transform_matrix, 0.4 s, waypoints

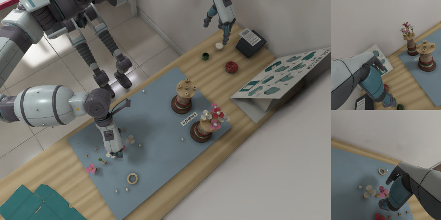R 787 -256 102, 0 0 -100, 88 -47 0, 36, tips 21 19 153, 21 97 155, 8 54 92. L 679 361 293, 0 0 -100, -100 0 0, 68, tips 22 2 154, 21 -118 155, 9 -54 92. Base. Camera 1005 -210 949, -25 24 -94, 62 79 4
right matrix: 0.473 0.881 -0.002 0.787 0.881 -0.473 -0.004 -0.256 -0.004 0.000 -1.000 0.102; gripper: 0.036; thumb: 0.021 0.019 0.153; index: 0.021 0.097 0.155; middle: 0.008 0.054 0.092
left matrix: 0.001 -1.000 -0.004 0.679 -1.000 -0.001 -0.002 0.361 0.002 0.004 -1.000 0.293; gripper: 0.068; thumb: 0.022 0.002 0.154; index: 0.021 -0.118 0.155; middle: 0.009 -0.054 0.092
base: 0.000 0.000 0.000

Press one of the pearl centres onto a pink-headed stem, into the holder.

right gripper: 0.083; thumb: 0.021 -0.013 0.152; index: 0.021 0.129 0.153
left middle: 0.009 -0.054 0.093
